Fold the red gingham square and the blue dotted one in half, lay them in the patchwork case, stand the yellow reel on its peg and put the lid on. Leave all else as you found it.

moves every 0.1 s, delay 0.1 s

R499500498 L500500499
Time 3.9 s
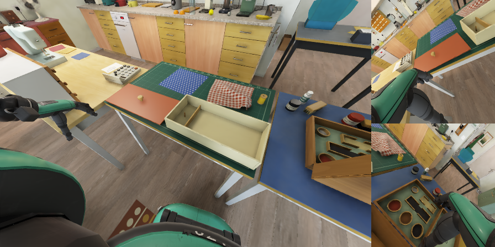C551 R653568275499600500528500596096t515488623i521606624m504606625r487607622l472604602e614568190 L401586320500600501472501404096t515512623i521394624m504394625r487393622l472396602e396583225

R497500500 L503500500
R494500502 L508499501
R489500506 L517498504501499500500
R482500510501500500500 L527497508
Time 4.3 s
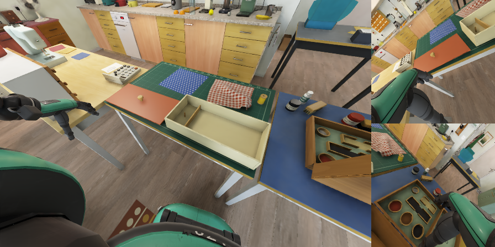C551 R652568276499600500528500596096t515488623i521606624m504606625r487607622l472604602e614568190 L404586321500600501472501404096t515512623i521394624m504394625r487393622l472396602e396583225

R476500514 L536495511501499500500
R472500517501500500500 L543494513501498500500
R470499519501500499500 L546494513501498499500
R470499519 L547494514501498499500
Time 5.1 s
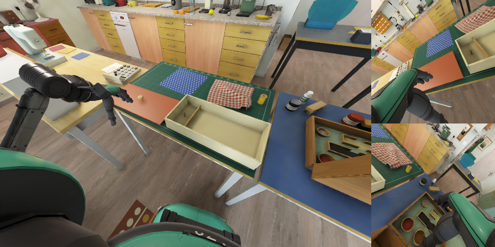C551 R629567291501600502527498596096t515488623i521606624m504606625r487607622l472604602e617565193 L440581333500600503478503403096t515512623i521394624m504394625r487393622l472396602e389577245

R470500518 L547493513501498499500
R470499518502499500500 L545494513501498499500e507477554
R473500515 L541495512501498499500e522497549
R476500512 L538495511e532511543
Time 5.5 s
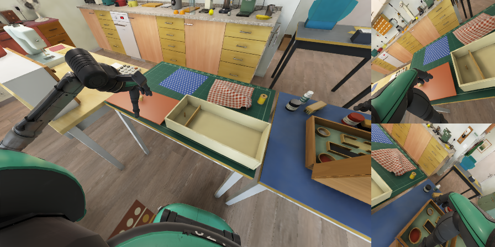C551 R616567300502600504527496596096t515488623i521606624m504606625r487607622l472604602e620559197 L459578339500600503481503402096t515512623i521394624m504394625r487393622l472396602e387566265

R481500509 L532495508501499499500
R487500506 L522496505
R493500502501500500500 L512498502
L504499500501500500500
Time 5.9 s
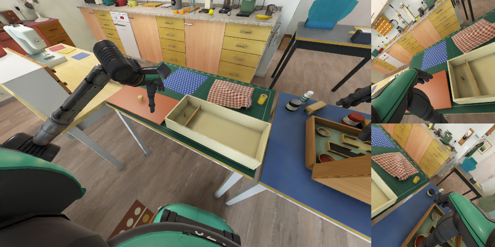C551 R609567304502600504527496596096t515488623i521606624m504606625r487607622l472604602e623553201 L471577342500600504482504402096t515512623i521394624m504394625r487393622l472396602e398569279

R499500497 L500500499
hold
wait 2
R500501496
R500502495 L498501498
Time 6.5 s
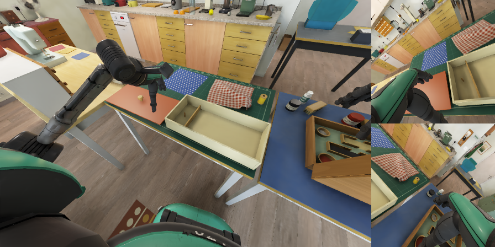C551 R609566305502600505527495596096t515488623i521606624m504606625r487607622l472604602e623553201 L472576343500600505482505402096t515512623i521394624m504394625r487393622l472396602e399570280

hold
hold
L499500498
hold
hold
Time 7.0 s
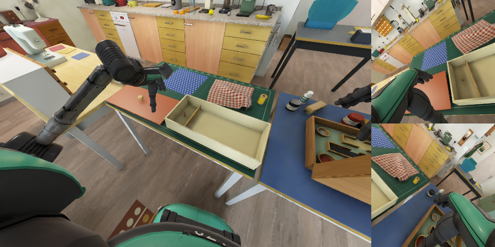C551 R609567304502600505527495596096t515488623i521606624m504606625r487607622l472604602e623553201 L471577342500600505482505402096t515512623i521394624m504394625r487393622l472396602e399570279

B502505497
B505513492
B509523485
R497500499 B512532480
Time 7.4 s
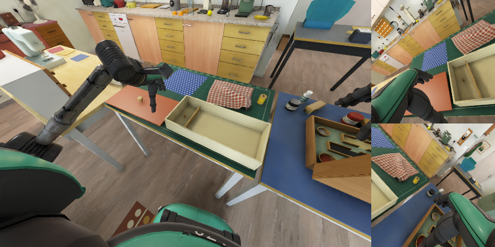C551 R609567305501600505527495596096t515488623i521606624m504606625r487607622l472604602e623553202 L471576343500600505482505402096t515512623i521394624m504394625r487393622l472396602e398570279

B516541474
B519549470
B522554465
B524559462
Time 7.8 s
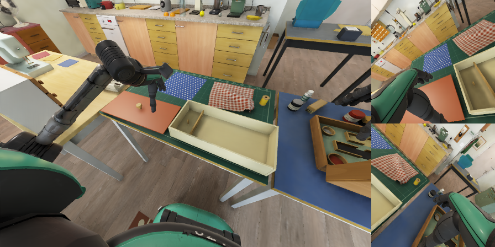C551 R609567304501600505527495596096t515488623i521606624m504606625r487607622l472604602e625553201 L471576343500600505482505402096t515512623i521394624m504394625r487393622l472396602e400570277

B526562460
B527565459
B527565459
B526564459
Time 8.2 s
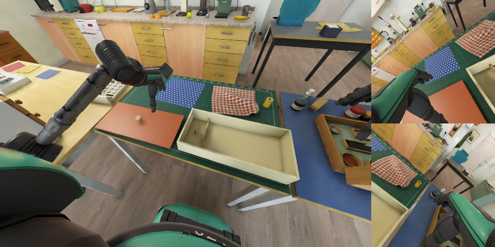C551 R609567304502600505527495596096t515488623i521606624m504606625r487607622l472604602e626553201 L471576342500600505482505402096t515512623i521394624m504394625r487393622l472396602e401570276

B525562460
B524558462
B522553466
B519547470
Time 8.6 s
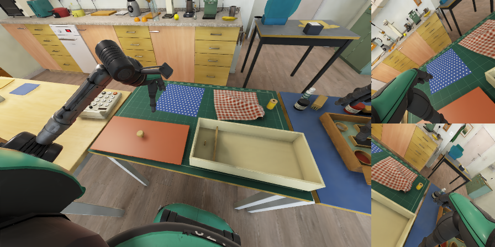C551 R609566304502600505527495596096t515488623i521606624m504606625r487607622l472604602e626553201 L472577342500600505482505402096t515512623i521394624m504394625r487393622l472396602e401570276

B516540475
B512531480
B508522486
B504512492
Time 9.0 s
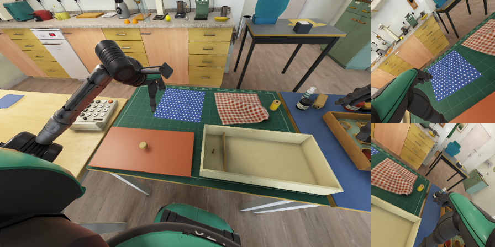C551 R609566304502600504527495596096t515488623i521606624m504606625r487607622l472604602e625553200 L472577342501600504482504402096t515512623i521394624m504394625r487393622l472396602e400569278

hold
hold
hold
hold
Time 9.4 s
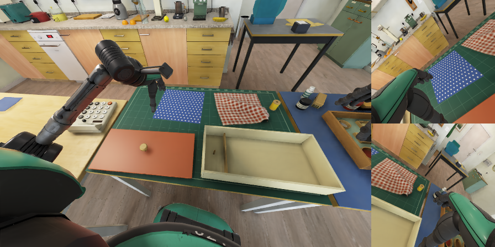C551 R609567304502600505527495596096t515488623i521606624m504606625r487607622l472604602e623553201 L471576342500600505482505402096t515512623i521394624m504394625r487393622l472396602e398570280

hold
hold
hold
hold
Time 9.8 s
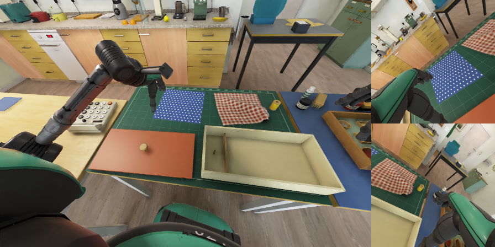C551 R609567304502600504527495596096t515488623i521606624m504606625r487607622l472604602e623553201 L471577342500600505482505402096t515512623i521394624m504394625r487393622l472396602e399570279

hold
R500507497e500509507 L499506499e506509504
R500516498e500519509 L499516499e508521505
R500525498499500500500e501527509 L500525499499500500500e509532506
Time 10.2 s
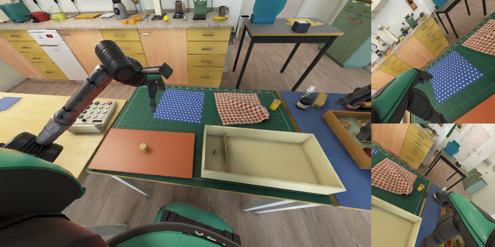C552 R609567304502600505527495596096t515488623i521606624m504606625r487607622l472604602e623553201 L471577342500600505482505402096t515512623i521394624m504394625r487393622l472396602e399569279

R501529498e501530508 L500528500e509535506
R501528498e500531507 L500527500e508534506
R500523497e501530508 L499524498e507532506
R499515496501500500500e502526509 L498515498e508529510
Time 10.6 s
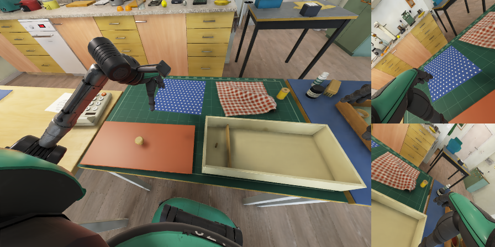C554 R607567300502600504527496596096t515488623i521606624m504606625r487607622l472604602e621554197 L470577337500600504482504402096t515512623i521394624m504394625r487393622l472396602e399571274

Re503518509 L499506498501500500500e509522511
R499500497 L499500498e507511508
R500498497 L499497498
hold
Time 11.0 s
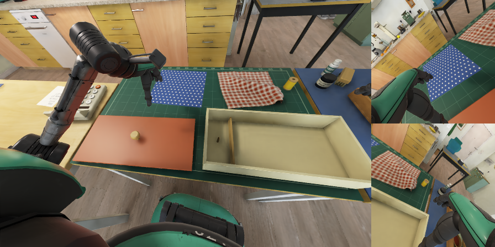C556 R606562296502600504527495596096t515488623i521606624m504606625r487607622l472604602e621555196 L469572334500600505483505402096t515512623i521394624m504394625r487393622l472396602e400572273

hold
hold
hold
Li501500500r500513502l500503502
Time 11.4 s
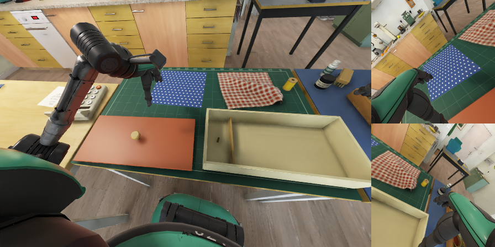C556 R606562297502600504527495596096t515488623i521606624m504606625r487607622l472604602e621555197 L469572334500600505483505402096t515512623i521394624m504394625r487393622l472396602e400573274

Li502500500m501500500r501546492l502524507
Li502500500m502500500r502560468l506556494
Lr502547450l507559464
Lr502518457l504535454
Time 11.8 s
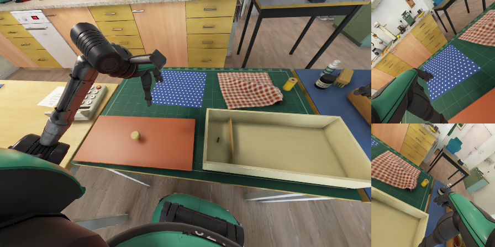C556 R606562297502600504527495596096t515488623i521606624m504606625r487607622l472604602e621555197 L469572334500600505483505402096t515512623i523395624m505394625r488451600l476442604e400573274

Lr501503478l501506469
Ll500499487
Lr500500498
Lr500500498l500500498
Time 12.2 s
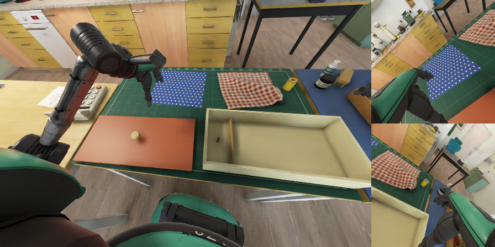C556 R606562297502600504527495596096t515488623i521606624m504606625r487607622l472604602e621555197 L469572334500600505483505402096t515512623i523394624m506394625r490460568l478461561e400573274

Ri501500500r500487501l500497502 Ll500500499
Ri502500500m501500500r500460494l502476507
Ri502500500m502500500r502440468l506444494
Rm502500500r503452451l507441464
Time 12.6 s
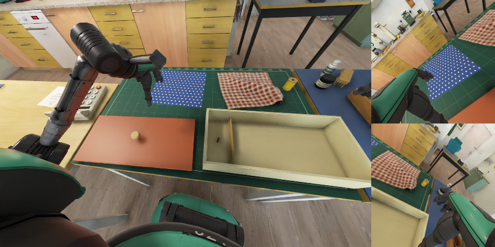C556 R606562297502600504527495596096t515488623i523605624m505606625r487575619l473586609e621555197 L469572334500600505483505402096t515512623i523394624m506394625r490460566l478461560e400573274

Rr502479456l504465454
Rr501496477l501494469
Rl500501487
Rt500501500i500497501m500499500r500500497 L500501499t500499500i500503501m500501500
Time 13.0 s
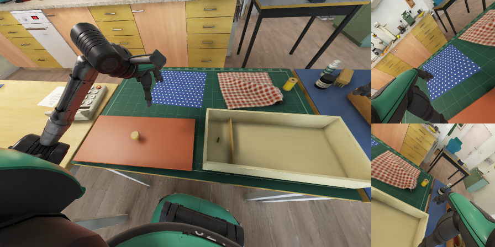C556 R606562297502600504527495596096t515488623i523606624m506606625r490540568l478539563e621555197 L469572334500600505483505402096t515512623i523394624m506394625r490460566l478461560e400573274

R499502501t500505501i500492501m500495500 L504501501t500495501i500508501m500505500
R498504507500498500500l500500499 L509501503500499500500
R497507517500497500500t500508501i501495500m500495500 L519502508500498500500t500492501i501505500m500505500
R496510528500496500500m500495500 L530503513500497500500m500505500
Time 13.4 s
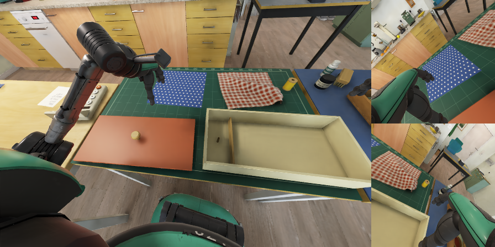C556 R606563299502600504525496597092t515493624i523597625m506602625r490540566l478539560e622554198 L471573335500600505483505401092t515507624i523403625m506398625r490460566l478461560e402573276

R495512538500495500500t500502500m500499500 L539504517499496500500t500498501i500501500m500501500
R492514545500494501500t500509501i500495500m500496500r500500499l501500499 L546504520499496499500t500491501i500505500m500505500r500500498l501499498
R490515549500493501500t500501500i499500500m500498500r500501500l501500500 L550504522499496499500t500499500i499500500m500502500r499500500l501500500
R489515550500493500500t500499500i500501500r500500501 L551505522500495500500t500501499i500498500r500500501
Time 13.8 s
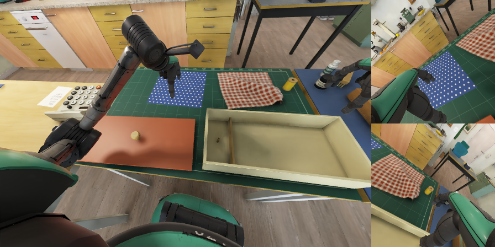C556 R603568316500600503518497598080t515501625i524594625m506597625r490540566l479539559e621556212 L488574343500600503489503401079t515499625i524406625m506403625r490460565l479461559e417574287

R488515550500493500500r500500501 L550505521500495500500r500500501l500500501
R488516550500493500500i500501500 L550505521500495499500
R489516550500493500500 L549507521500496499500
R490516549500493500500 L549509521500496499500
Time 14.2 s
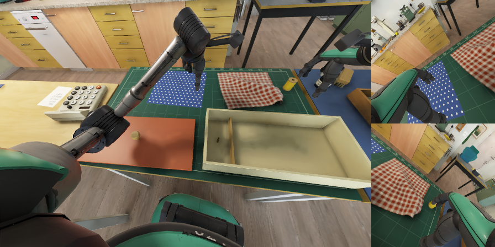C556 R599574338500600501509499600084t515498625i524596625m506597625r490540567l479539560e613561232 L510576353500600502496502400084t515502624i524403625m506404625r490460566l479461560e438572296

R490516549500494500500 L549512521500496499500e543479511
R489516548501494500500 L548514521500496499500e541475510
R489514544501495500500 L543514520500496499500
R491513538500495499500 L538513517500497499500
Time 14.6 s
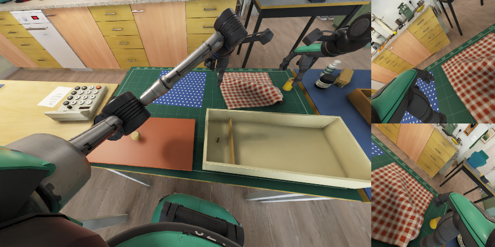C556 R595581358499600500500500600084t515498625i524596625m506597625r490540567l479539560e603560250 L530581362499600500502500400084t515503624i524403625m506404625r490460566l479461560e456564300

R493510528 L529510512500498499500
R494507518501498500500 L519507507
R495504509 L509505503
R497501502501499500500
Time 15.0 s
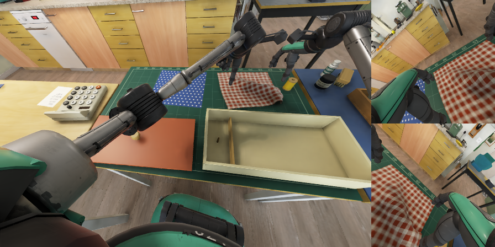C556 R593584369499600500496500600084t515498625i524596625m506597625r490540567l479539560e594555261 L541584367499600500505500400084t515503624i524403625m506404625r490460566l479461560e469558299

hold
hold
hold
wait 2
R499499498
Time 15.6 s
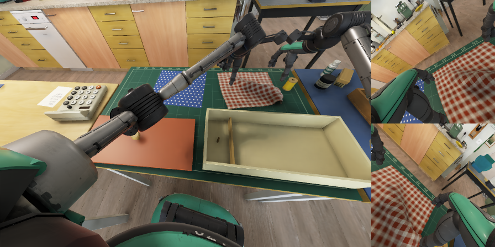C556 R593584370500600500495499600084t515498625i524596625m506597625r490540567l479539560e593555261 L541585368500600500505500400084t515503624i524403625m506404625r490460566l479461560e470558299

hold
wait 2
R497501496501499500500 L501501497501501500500
R495502493502498500500 L502502495501504500500
R493503489503497500500 L503503491503507499500
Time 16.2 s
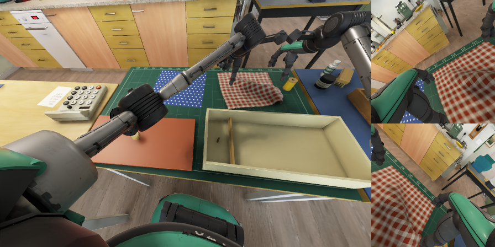C556 R593584370500600501494499600084t515498625i524596625m506597625r490540567l479539560e594556261 L542585368500600501504501400084t515503624i524403625m506404625r490460566l479461560e470558299

R490503486504496501500 L504504489504510499500
R488505483505495501500 L505506486505513499500
R487506482506493501500 L506506485506515498500
R486507481506493501500 L506507484506515498500
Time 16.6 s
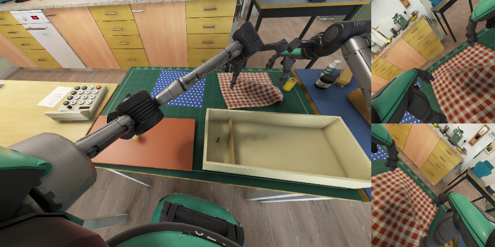C556 R589586365499600506489493599084t515498625i524596625m506597625r490540567l479539560e597562255 L544586364501600506490506401084t515503624i524403625m506404625r490460566l479461560e466563298

R485507480506493501500 L507508484506515499500
R486508481506493501500 L506509485506515499500
R488510484505494501500 L505510487505513498500
R491512488504496501500 L504512489504510499500e490506498
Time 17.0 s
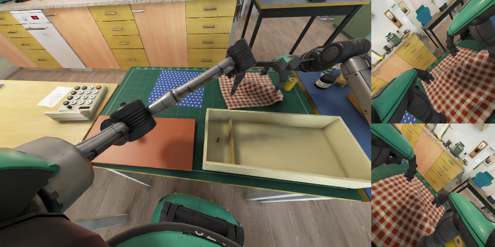C556 R583589358497599515479484596084t515498625i524596625m506597625r490540567l479539560e601569245 L547589358505599514469515406084t515503624i524403625m506404625r490460566l479461560e459569297

R494515491502497501500 L503514492503506499500e494504498
R496516494501498501500 L501515496501503499500
R498515497 L500515498
R499511499 L499512499500501500500
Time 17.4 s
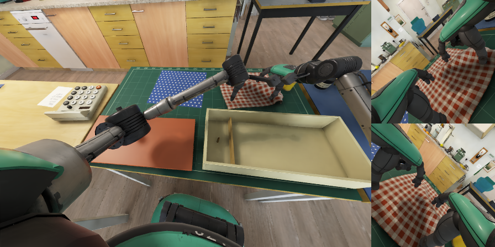C556 R580595355495598519474480595084t515498625i524596625m506597625r490540567l479539560e602573240 L549595355508598518460520411084t515503624i524403625m506404625r490460566l479461560e455572296

R500507499 L500507499
R500504498 L499503499
hold
hold
